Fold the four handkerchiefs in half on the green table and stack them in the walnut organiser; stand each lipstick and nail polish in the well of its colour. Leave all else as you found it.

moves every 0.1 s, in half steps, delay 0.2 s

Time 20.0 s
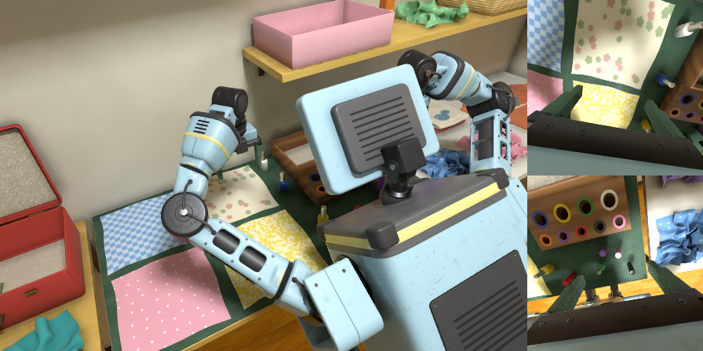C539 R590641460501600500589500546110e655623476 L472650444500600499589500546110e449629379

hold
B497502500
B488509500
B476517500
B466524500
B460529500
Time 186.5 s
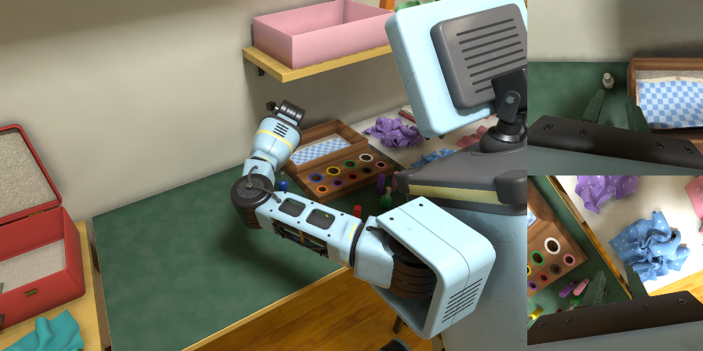C539 R627655480493600506598506520037e708606470 L495663489476584549595509531038e486628389

R537500491493472490500 L482500511508484493500
R529500494497478492506 L485502509507488494505
R520500494498486495500 L490500507504494495500
R512500497497490497500 L494500504502496496497
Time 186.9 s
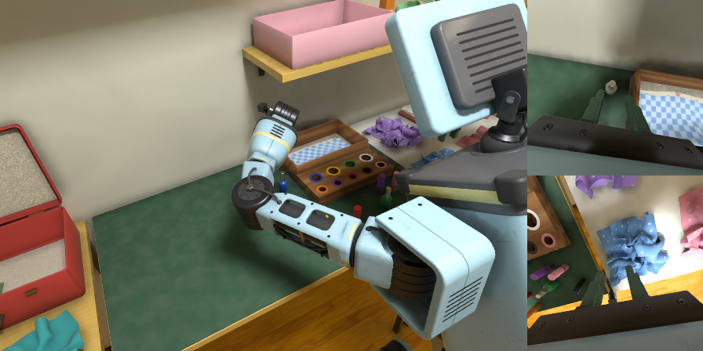C539 R635655477499600501592501540038e712608467 L491664491475582551591502542043e487630390

R505500498498496499497
hold
R500500500500500500500
hold
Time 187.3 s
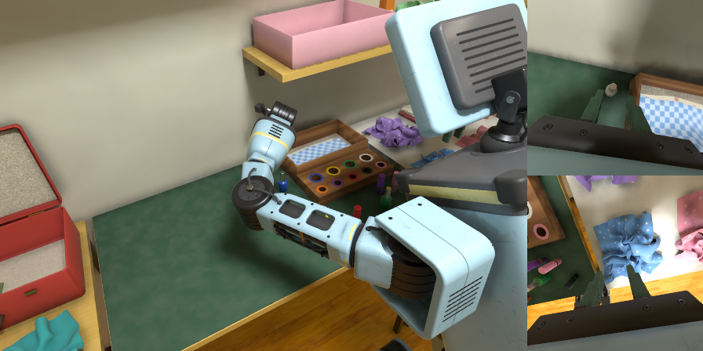C539 R637654477500600500590500544040e713608467 L491664492475582551590500544040e487630390

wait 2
L499504502e499496497
L496510505e500496500
Re501494498 L494516508
L492522512502500501500
L492526514
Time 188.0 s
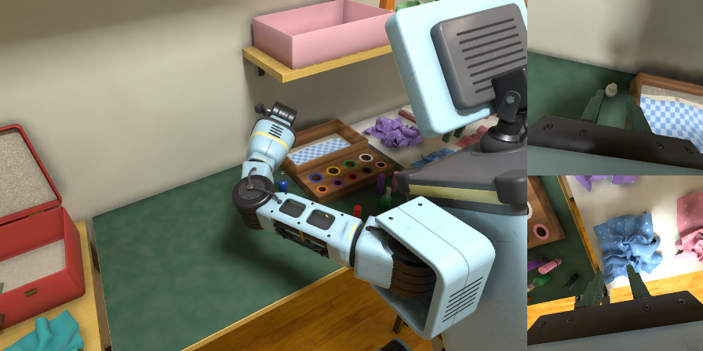C539 R637655477500600500590500544040e713608467 L490665492475582551590500544040e487630390

L491526516
L491526516
L489528515
L490526513
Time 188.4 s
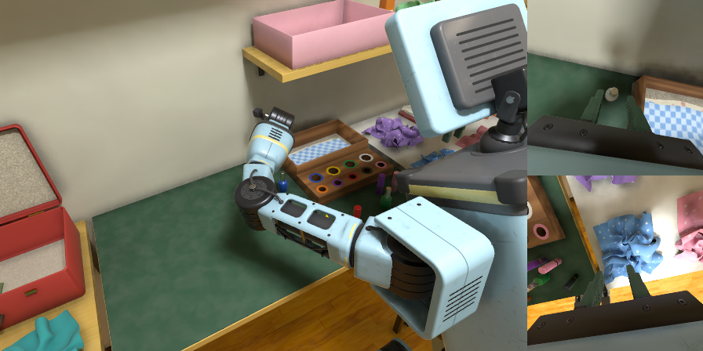C539 R637655477500600500590500544040e713607467 L488670496475582552590500544040e489632392

L492524514
L493518510
L495512506500498500500
hold
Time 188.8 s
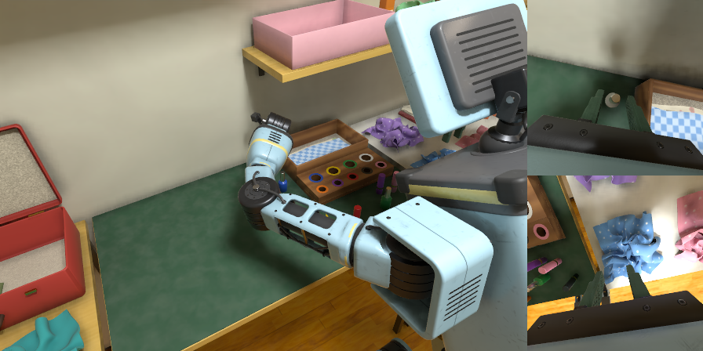C539 R637655477500600500590500544040e713607467 L486676499475582552590500544040e491635394

hold
L500500500
hold
L500500500500500500495
hold
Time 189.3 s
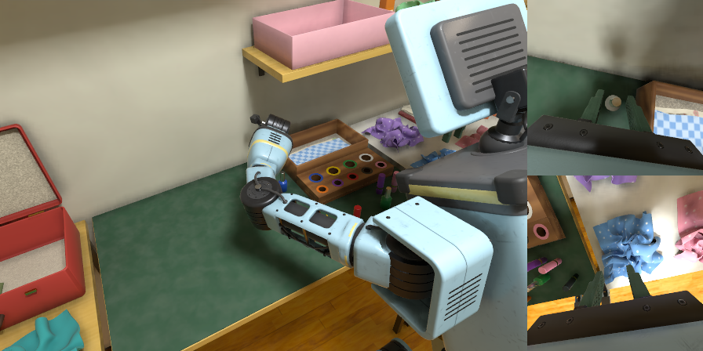C539 R637655477500600500590500544040e713607467 L486677499474582551590500545040e491635394

L500500500500500500495
hold
L500500500500500500495
hold
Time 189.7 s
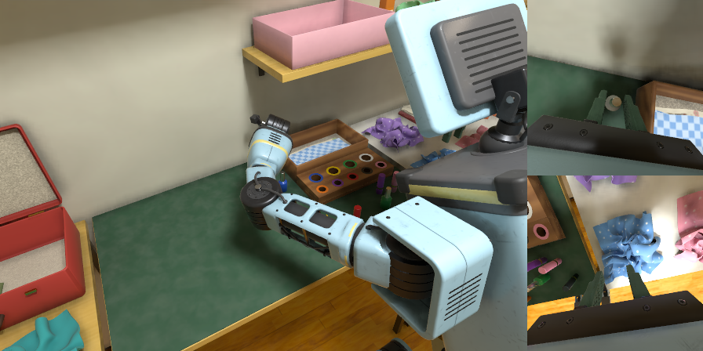C539 R637655477500600500590500544040e713607467 L486677499474582551590500545029e491635394

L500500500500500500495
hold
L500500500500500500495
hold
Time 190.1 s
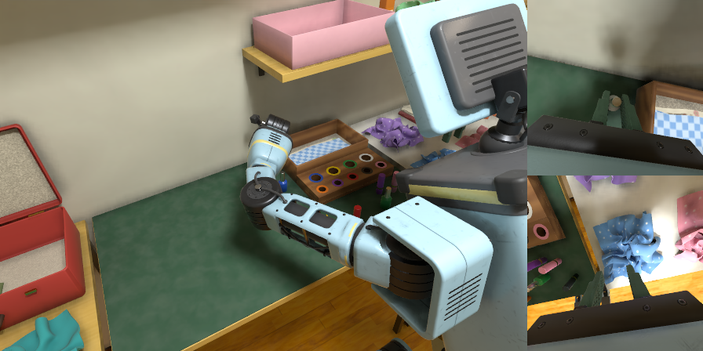C539 R637655477500600500590500544040e713607467 L486677499474582551590500545019e491635394

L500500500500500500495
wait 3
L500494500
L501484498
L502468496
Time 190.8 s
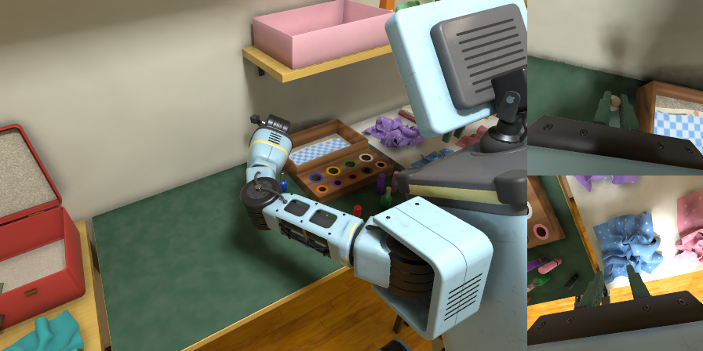C539 R637655477500600500590500544040e713607467 L486677499474582551589500545015e491635394

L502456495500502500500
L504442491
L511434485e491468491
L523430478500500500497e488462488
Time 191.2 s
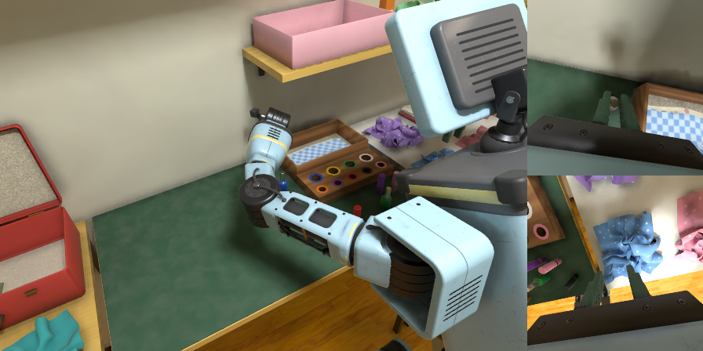C539 R637655477500600500590500544040e713607467 L486669498475582552590500544013e490632394

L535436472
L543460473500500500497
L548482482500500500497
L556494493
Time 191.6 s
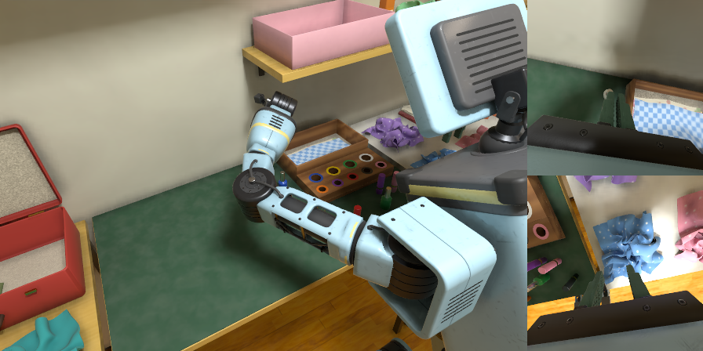C539 R637655477500600500590500544040e713607467 L493655493475581552590500544004e487625391

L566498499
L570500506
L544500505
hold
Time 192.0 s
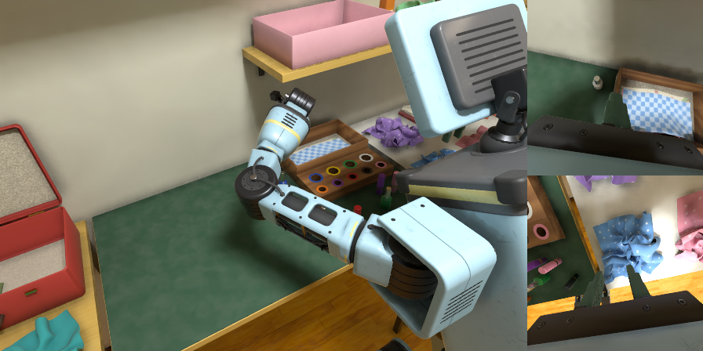C539 R637655477500600500590500544040e713607467 L505654492475582552590500544000e489625393

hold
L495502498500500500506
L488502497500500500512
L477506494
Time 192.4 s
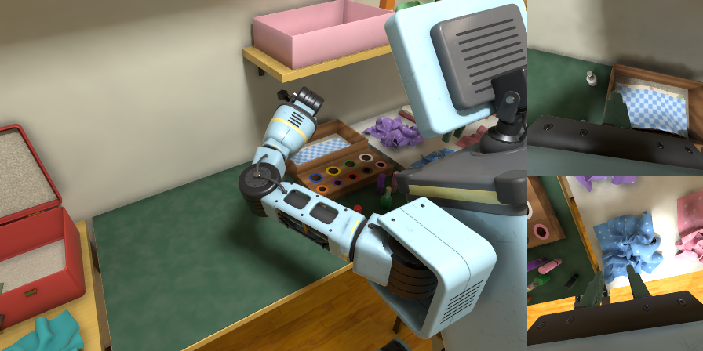C539 R637654477500600500590500544040e713607467 L508654492475582552590500544000e490625395

L467510491500500500514
L458516492
L454520494498500499514
L455524497
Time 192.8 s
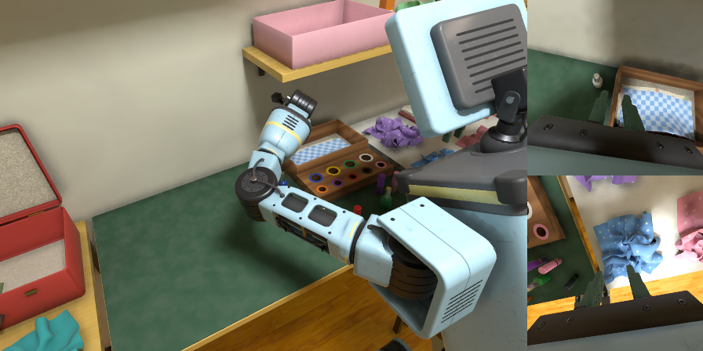C539 R637655477500600500590500544040e713607467 L503656491475582552590500544026e489626393

L462524502
L468528507
L470534513
L472538518
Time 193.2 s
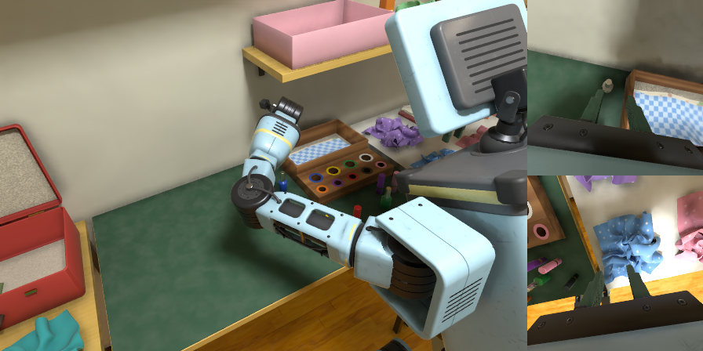C539 R637654477500600500590500544040e713607467 L493662491475582551590500544040e487629390

L474540523
L478542523e510512511
L485540524e512512512
L488536521e513512515
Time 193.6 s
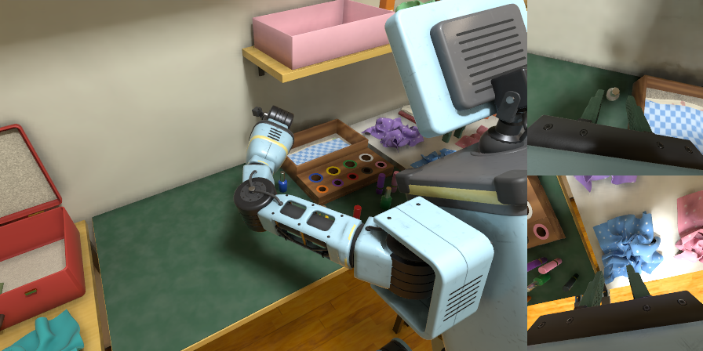C539 R637655477500600500590500544040e713607467 L487670495475582551590500544040e488633392

L493532516
L495520511
L497512507
hold
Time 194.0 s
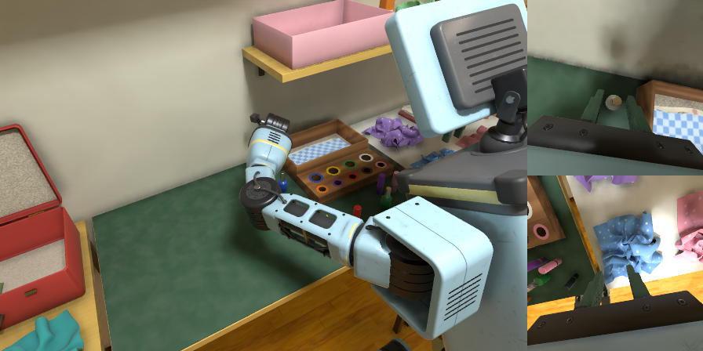C539 R637655477500600500590500544040e713607467 L485677499475582551590500544040e491635394

hold
L500500500
hold
L498500499500500500484
hold
L500500500
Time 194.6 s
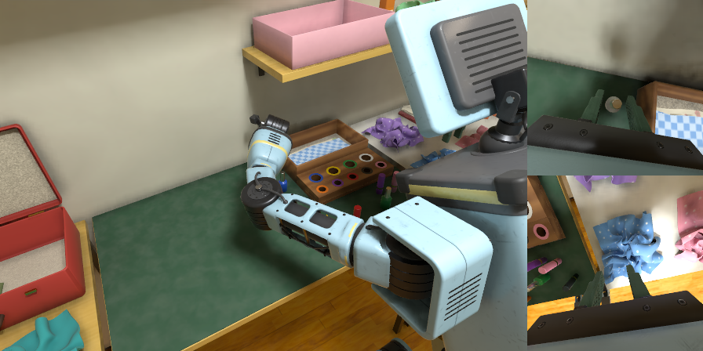C539 R637655477500600500590500544040e713607467 L485678499475582551590500544040e491635395

hold
L502500501500500500485
hold
L500500500
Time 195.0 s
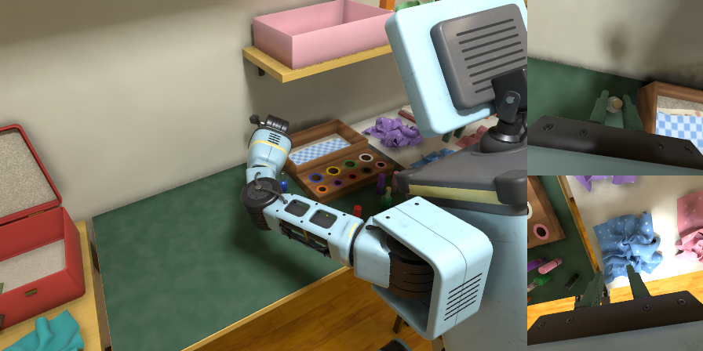C539 R637655477500600500590500544040e713607467 L485677499475582551590500544017e491635395

hold
L498500499500500500493
hold
L500500500
hold
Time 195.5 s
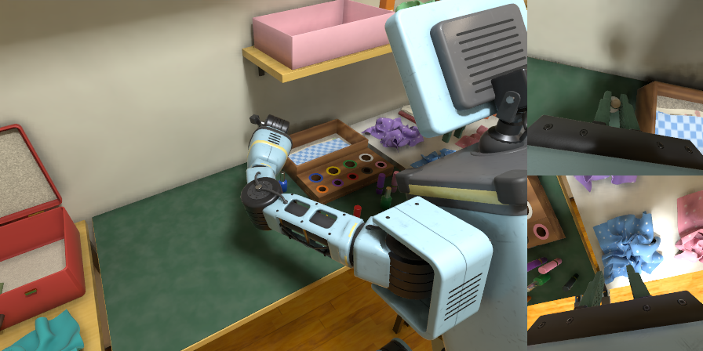C539 R637655477500600500590500544040e713607467 L485677499475582551590500544015e491635395

hold
L500498500
L500494500
L500490500
L500488500
L500488500
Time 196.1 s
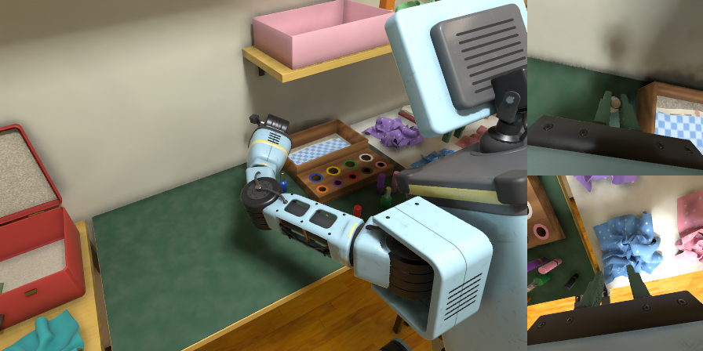C539 R637655477500600500590500544040e713607467 L485677499475582551590500544015e491635395

L500488500500498500500
L500490500
L500494500
L500498500
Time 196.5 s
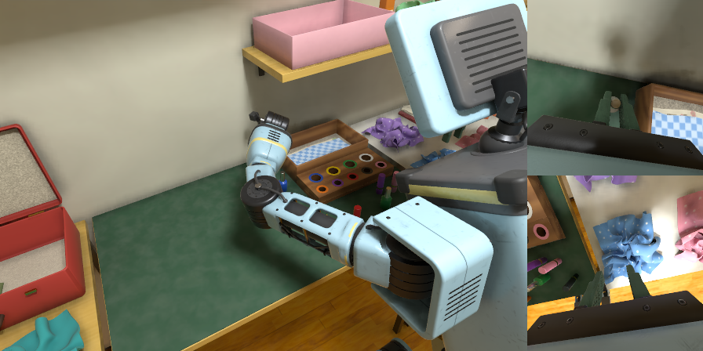C539 R637655477500600500590500544040e713607467 L485674499474582551590500545015e491634395

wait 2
L500494500
L501486498
L503474497
L505464494
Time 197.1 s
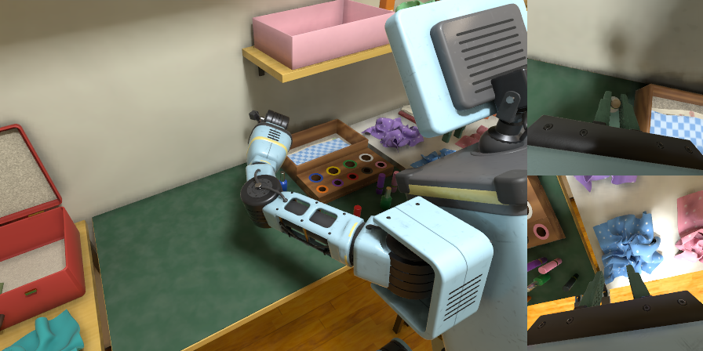C539 R637655477500600500590500544040e713607467 L485673499474582551590500545015e491633395

L507452490
L511444485503502499500
L522444477e485474484
L531448470500500500500e486468487
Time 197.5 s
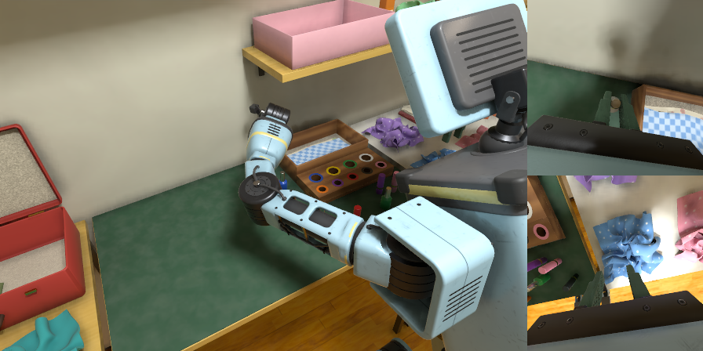C539 R637655477500600500590500544040e713607467 L486666498474582551590500545015e490631394

L538464474e492482490
L541482482e497494497
L548494491
L554498498
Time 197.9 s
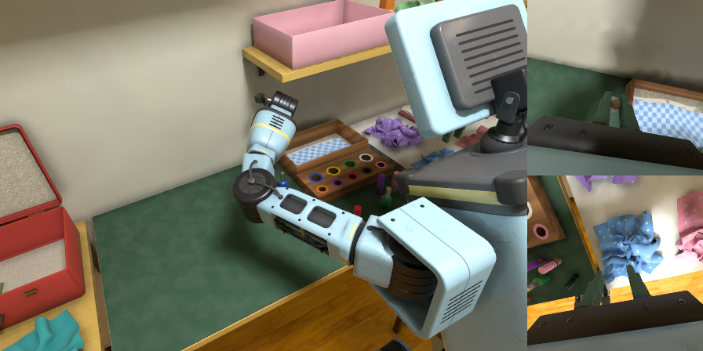C539 R637654477500600500590500544040e713607467 L493655492475582552590500544015e487625391

L560498503
L564498505
L568500509
L569500512
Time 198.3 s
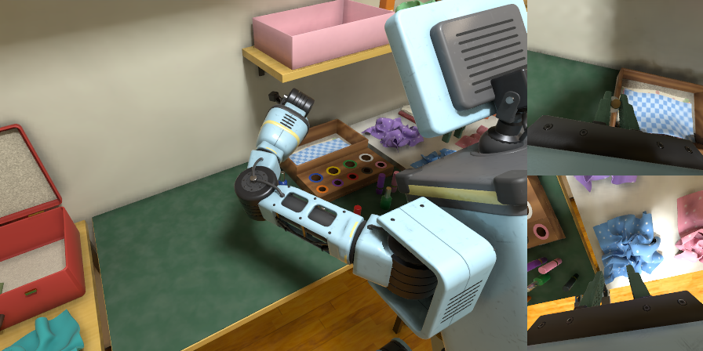C539 R637655477500600500590500544040e713607467 L503654492475582552590500544015e489626393

L576500513e531492534
L576498513e532490532
L574498512e535496534
L571500508e534500531
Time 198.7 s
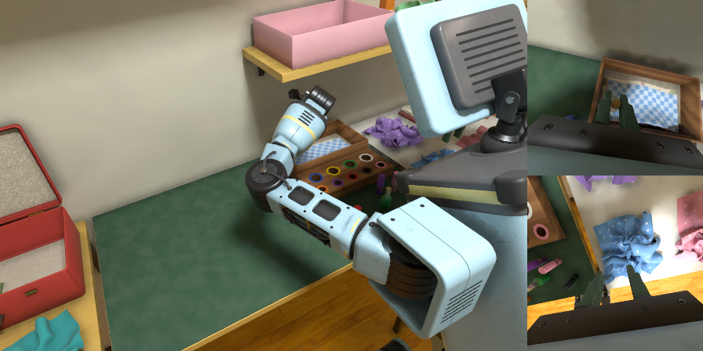C539 R637654477500600500590500544040e713607467 L519654494475582552590500544015e495625400

L569500507e533494528
L568500505
L569500503
L570502501
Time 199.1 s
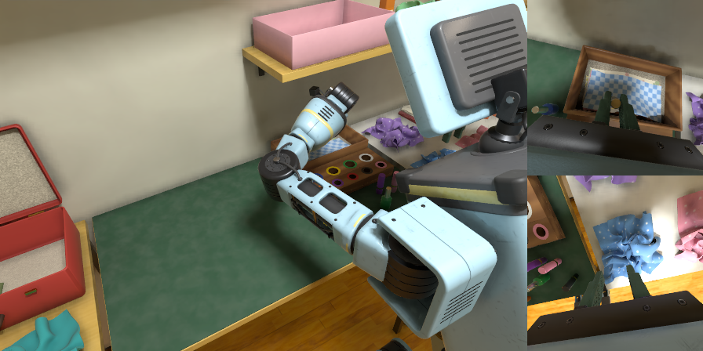C539 R637655477500600500590500544040e713607467 L536654496475582552590500544015e505624409

L570502501
L570502501
L569502498
L567502498e544494524
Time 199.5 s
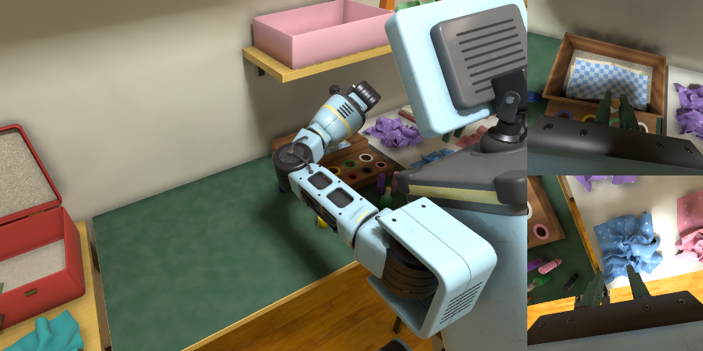C539 R637655477500600500590500544040e713607467 L551654496475582552590500544015e513624415

L563504496e541490521
L559504496e538496517
L553510494
L546518490
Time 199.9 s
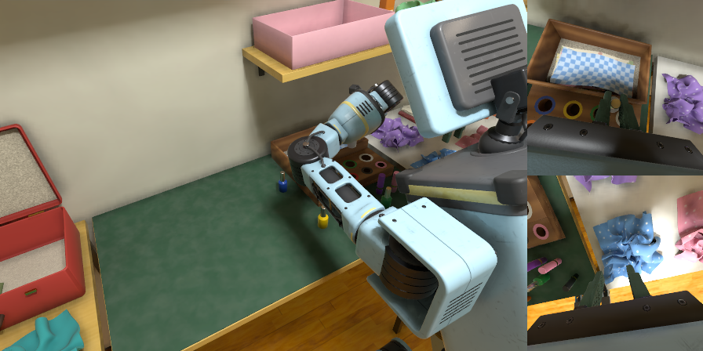C539 R637654477500600500590500544040e713607467 L565655496474582552590500544015e522623419

L535526490
L527532493
L518526495
L511516496
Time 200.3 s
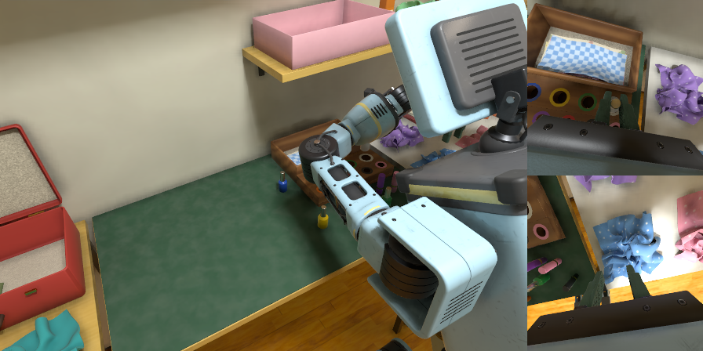C539 R637655477500600500590500544040e713607467 L574659494474581552590500544015e527626421

L503508497
hold
hold
hold
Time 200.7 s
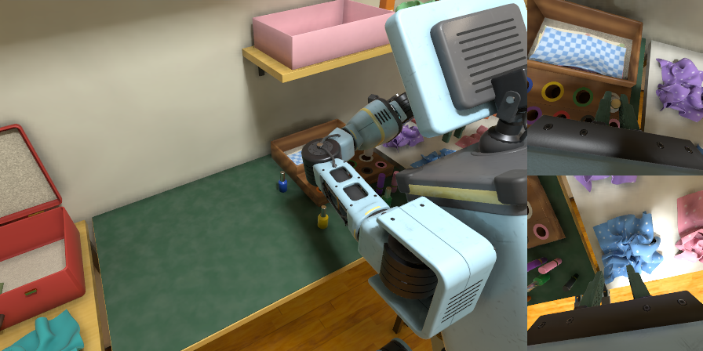C539 R637655477500600500590500544040e713607467 L576663493475581552590500544015e528627421

L499502502
L498504504
L498508504498500499500
L498510504
L499512506
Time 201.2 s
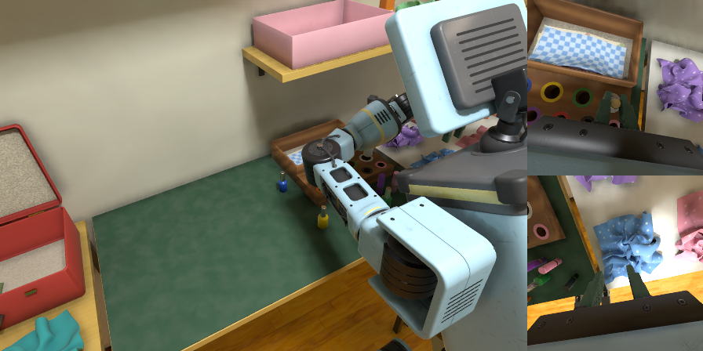C539 R637655477500600500590500544040e713607467 L576664494475582552590500544015e528628421

L499512506
L498508504
L498506504
hold
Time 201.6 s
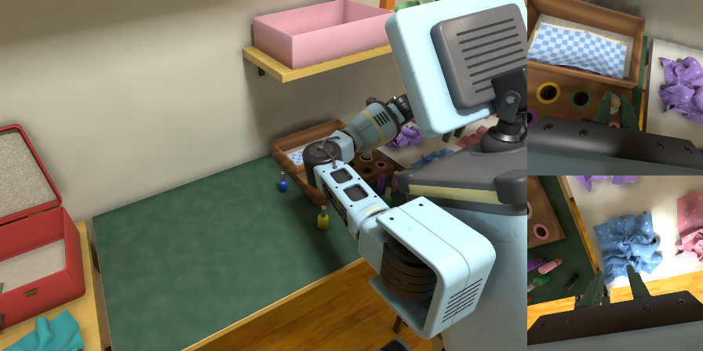C539 R637655477500600500590500544040e713607467 L576666495475582551590500544015e528629421

hold
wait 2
L501502498
L501504498
L498506499
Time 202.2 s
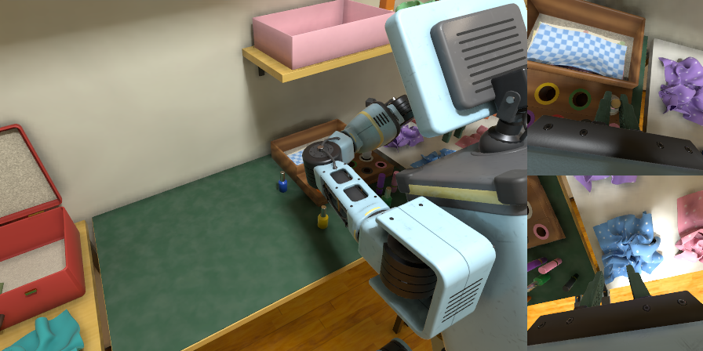C539 R637655477500600500590500544040e713607467 L576667495475582551590500544015e528630421

L498508499
L500508500
L500508500
L500508500
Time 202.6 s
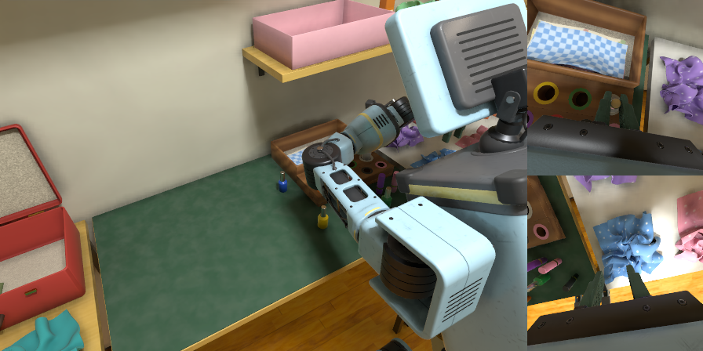C539 R637655477500600500590500544040e713607467 L576668495475582551590500544015e528631421

L500510500
L500510500
L499510502
L500510500
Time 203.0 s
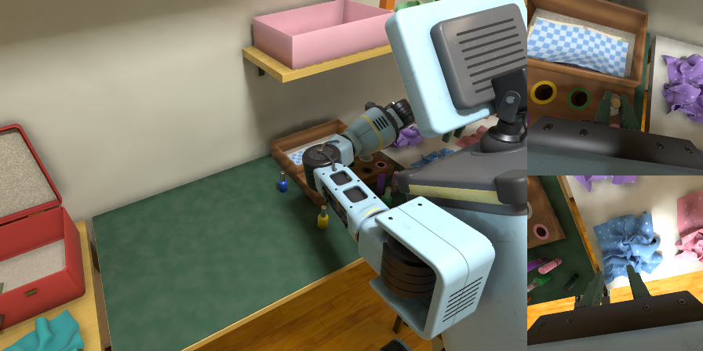C539 R637655477500600500590500544040e713607467 L576670495475582551590500544015e528631421

L500512500e498500499
L500512500
L500510500
L500512500
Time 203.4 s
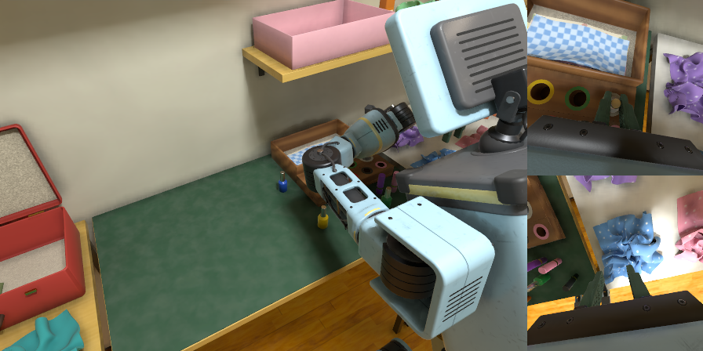C539 R637655477500600500590500544040e713607467 L576673495475582551590500544015e528632421

L500512500
L500500500
hold
hold
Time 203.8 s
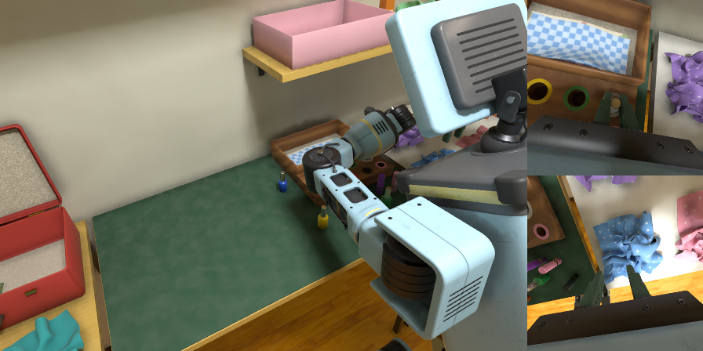C539 R637654477500600500590500544040e713607467 L576674495475582552590500544015e528633421

hold
hold
hold
L500500500500500500514
L500500500500500500503
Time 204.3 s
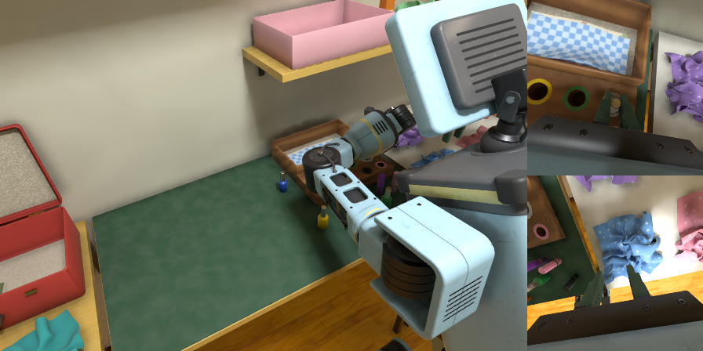C539 R637655477500600500590500544040e713607467 L576674495475582551590500544015e528633421

L500500500500500500508
hold
hold
hold
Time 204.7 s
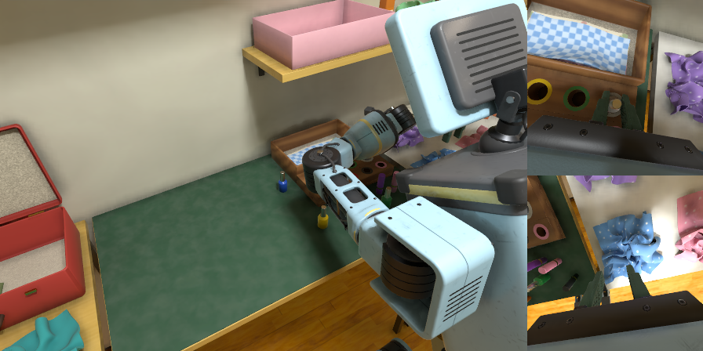C539 R637655477500600500590500544040e713607467 L576674495475582551590500544029e528633421

L500500500500500500506
L501498498
L502494496500500500504
L504484491
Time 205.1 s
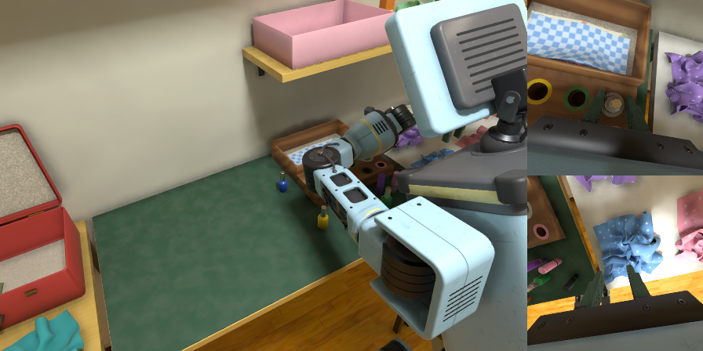C539 R637655477500600500590500544040e713607467 L576674495475582551590500544035e528633421

L507472485
L509466484
L509466484
L509466484
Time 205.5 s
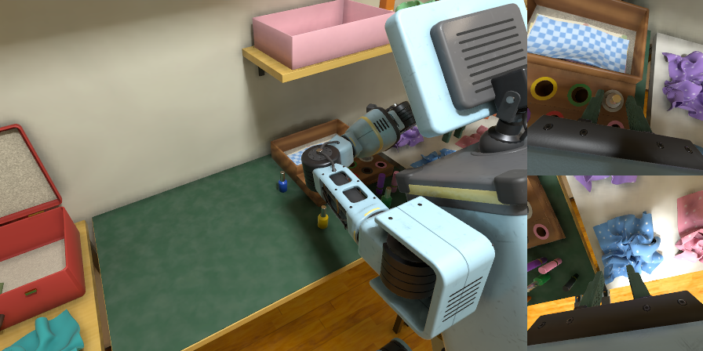C539 R637655477500600500590500544040e713607467 L577669492475582552590500544039e528631421

L507466484
L505474489
hold
hold
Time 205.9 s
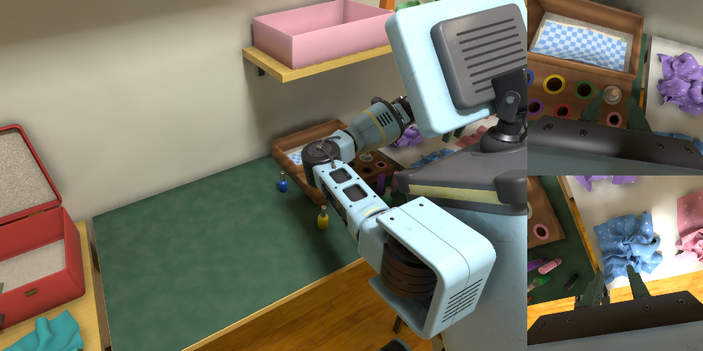C539 R637655477500600500590500544040e713607467 L578662489475582552590500544039e527628421

hold
R497500497 L493498497
R491500491502500501500 L484496491
R481500485504500502500 L470494484498500499500e470492489
R474502479505500502500 L457492478496500498500
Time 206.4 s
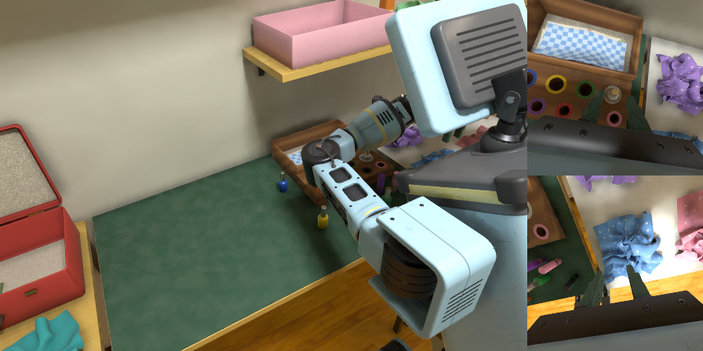C539 R637655477500600500590500544040e713607467 L578661489475582551590500544039e527628421

R464502473505500502500 L441490471496500498500
R455504464507500503500 L431492464495500498500
R449504462507500503500 L423492462495498498500
R448506461507500503500 L421494462495498498500e430500455
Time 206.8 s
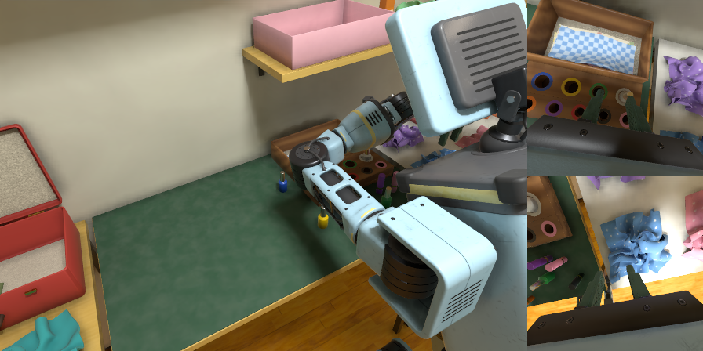C539 R630655471498600504590500544040e707605470 L567659483476583550590500544039e514627415

R446508460506500505500e445478519 L423496461494500499500e433496454
R445508457506500505500 L423496461494500499500e436498449
R443508456507500503500 L423498462495500498500e441502447
R440510457507500503500 L422502464495500498500e444506444
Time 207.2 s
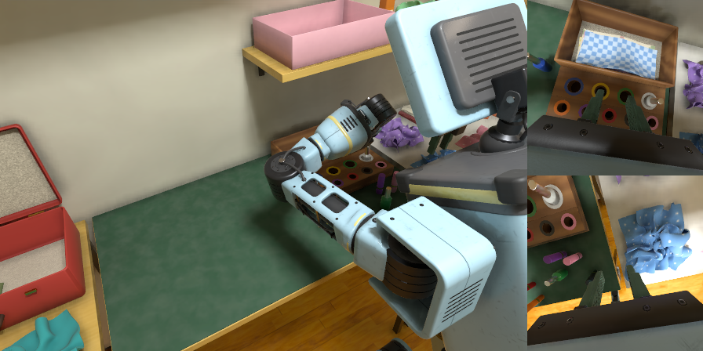C539 R619656463495599510590500544040e695601474 L551658475477586546590500544039e500627405

R440512457507500503500 L420506468495500498500e448506441
R439514457506500505500 L418508472e454506442
R435514455506498505500 L419514476495500498500e457506441
R435516455506498505500 L417518480495500498500
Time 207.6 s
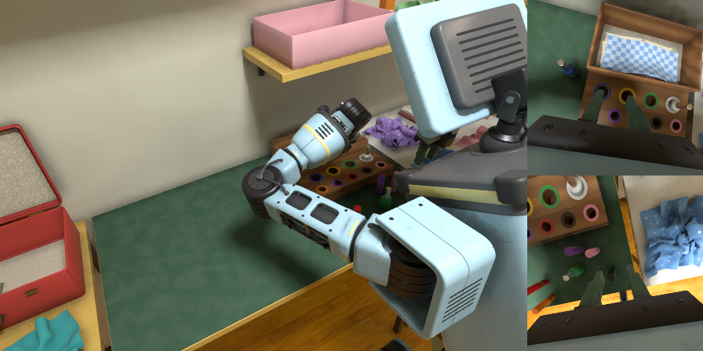C539 R606659453493599515590499544040e677597477 L533659468479588543590500544039e488629392

R433518454506500505500 L414518485495498498500
R435520455505500502500 L420520488
R445518462505500502500 L432520491496500498500
R454514470 L443516494496500498500
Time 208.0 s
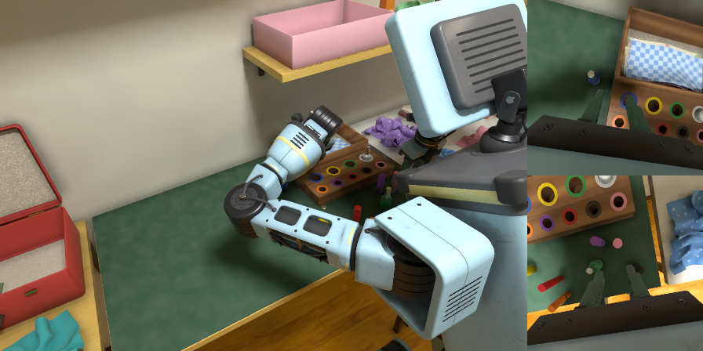C539 R592662444490597520590500544040e656596476 L515662464480590540589500545039e481631380

R470508480503500503500 L462510496
R482506487 L477506498
L489502499
R498502499
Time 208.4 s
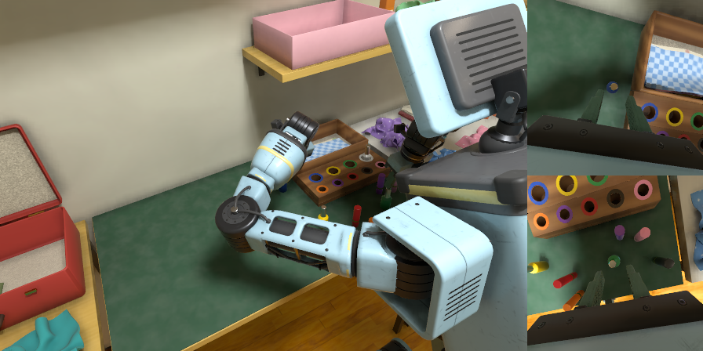C539 R583665438489597523590500544040e646596474 L505666462481591538590500544039e479632375

hold
hold
R499502502 L501504503
R499506506e501496498 L500508504
R499514511 L500514509
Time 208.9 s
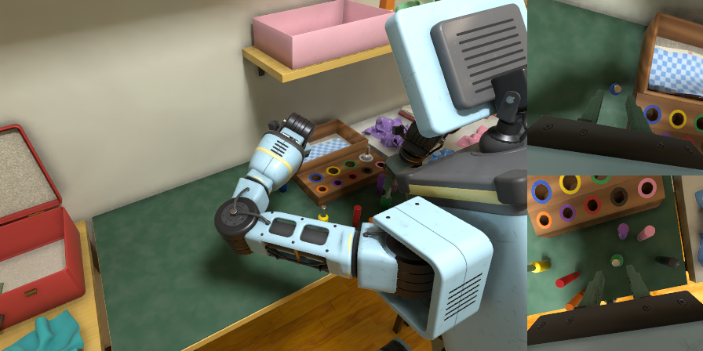C539 R582665438488597523590500544040e646596474 L504666462481591538590500545039e479632375

R500520513 L499518513
R500522515 L496524514497502501500
R498524514 L496524514
R497526512 L497524512500500500500
